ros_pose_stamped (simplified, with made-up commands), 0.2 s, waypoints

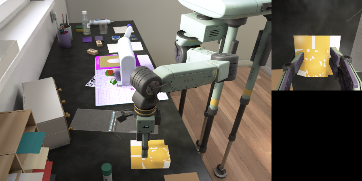R 658 414 945, 0 0 -100, -35 -94 0, 60. Camera 877 874 1507, -32 -77 -56, -92 38 0
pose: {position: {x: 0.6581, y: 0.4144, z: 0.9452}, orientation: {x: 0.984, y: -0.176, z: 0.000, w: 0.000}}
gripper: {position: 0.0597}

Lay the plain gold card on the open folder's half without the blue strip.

pose: {position: {x: 0.6577, y: 0.4135, z: 0.9242}, orientation: {x: 0.984, y: -0.177, z: 0.002, w: 0.001}}
gripper: {position: 0.0503}
